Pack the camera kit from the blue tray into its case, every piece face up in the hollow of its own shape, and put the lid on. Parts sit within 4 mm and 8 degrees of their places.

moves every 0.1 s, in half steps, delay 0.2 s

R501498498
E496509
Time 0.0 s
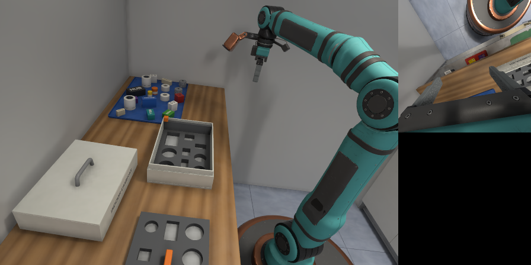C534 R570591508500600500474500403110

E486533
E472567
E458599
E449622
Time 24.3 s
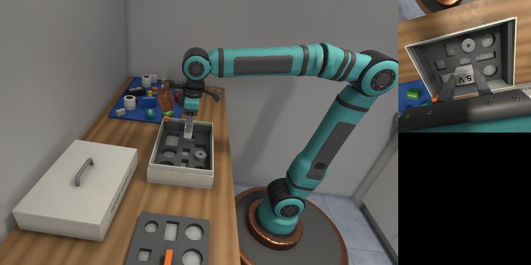C534 R503621438500600500497500400041

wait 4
R502498502
hold
hold
hold
R502512502
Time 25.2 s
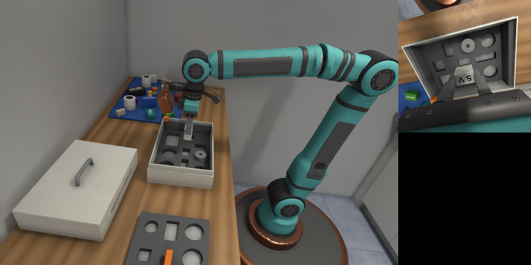C534 R503622438500600500497500400041

R502530502
R502556502
R502576500
R502580500
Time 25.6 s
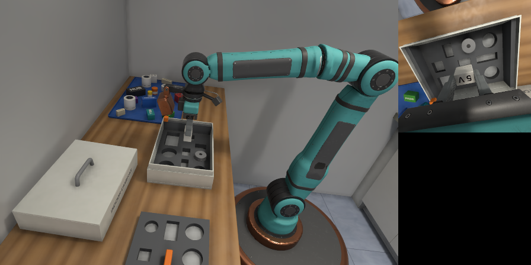C534 R503626438500600500497500400041

R502570500
R502556500
R504544500
R504536500
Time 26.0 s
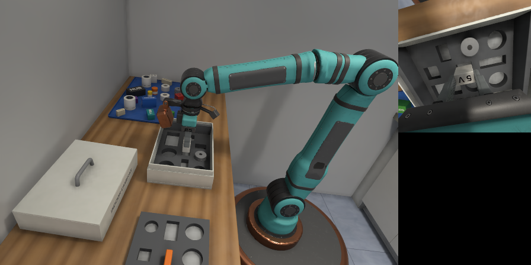C534 R503638438500600500497500400041

R502530500
hold
R502508500
hold
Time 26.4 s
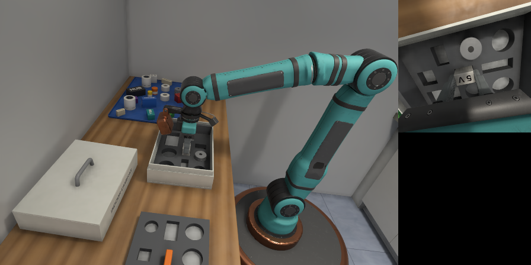C534 R503644438500600500497500400041

hold
R502500500500500500510
R502500500500500500506
hold
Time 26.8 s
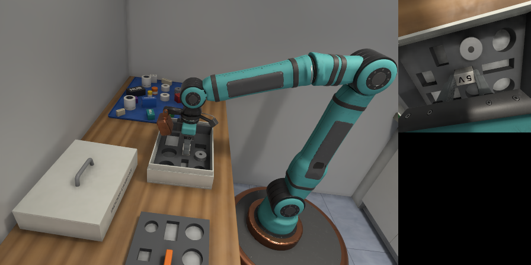C534 R503644438500600500497500400042

hold
R502490500
R502478500
R500456506
R496432514
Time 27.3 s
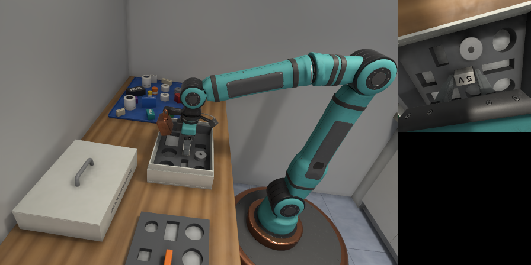C534 R503644438500600500497500400047

R487420538
R476424573500498500500
R465440603500496500493
R460460623500494500500
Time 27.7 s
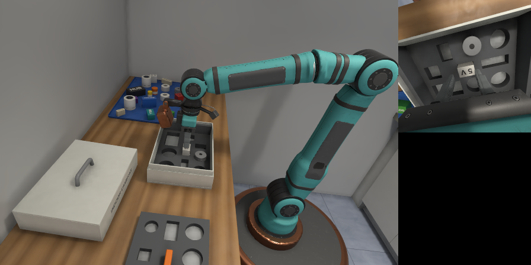C534 R502634442500600500497500400047

R457476633
R456488639502494500500
R455494640502494500500
R454496640502494500500
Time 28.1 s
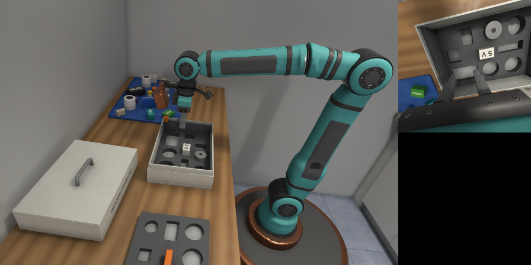C534 R495627461500600499499499400040

R455498640502494500500
R454498639502494500500
R455500639502494500500
R453500641502494500500
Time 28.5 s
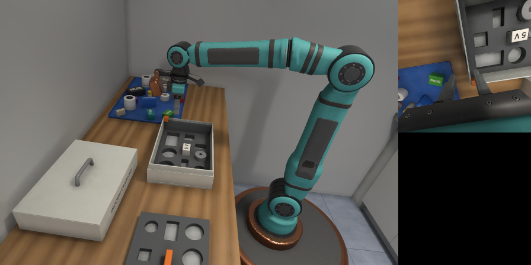C534 R487627484500600499503499400040

R454500640502494500500
R455500640502494500500
R456500638502494500500
R455498637502494500500
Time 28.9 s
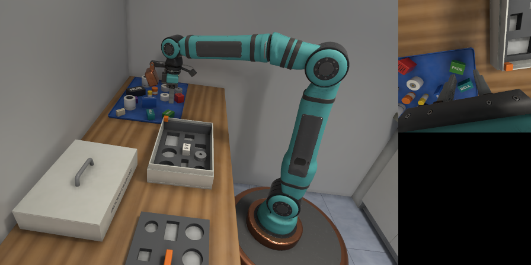C534 R478627510500600500507500400040

R454498637502494500500
R455498637500494500500
R455498636
R456498636502494500500
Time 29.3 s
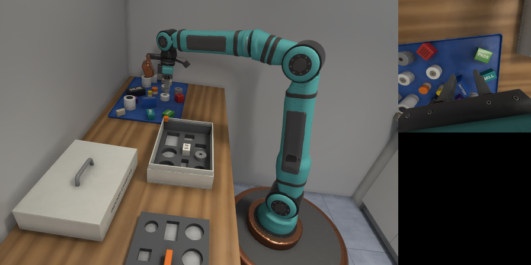C534 R472627530500600500510500400040

R455498636502494500500
R454498636502494500500
R455498637502494500500
R454498635502494500500
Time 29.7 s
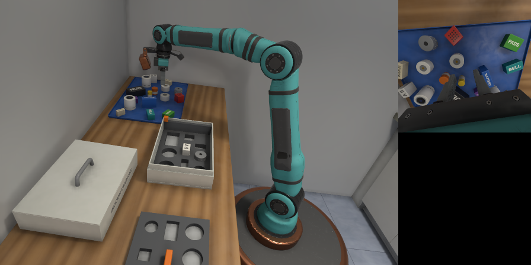C534 R463627556500600500513500401040

R454498637502494500500
R453500635
R454502636500494500500
R455506635
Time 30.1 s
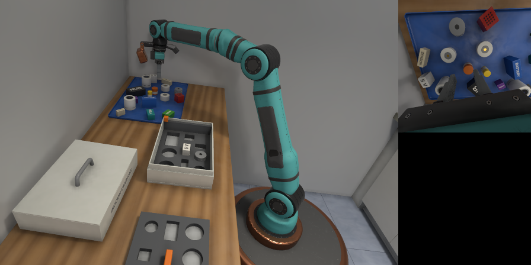C534 R456627576500600500516500401040

R458514627500496500500
R463522611502496500500
R472530582
R485532548
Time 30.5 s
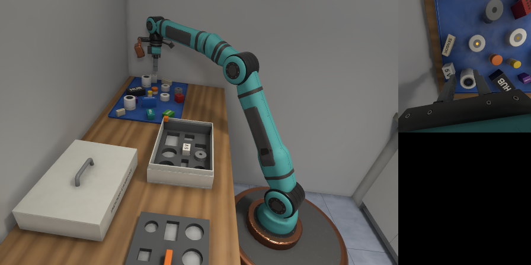C534 R448629598500600499519499402040

R494526519
hold
hold
hold
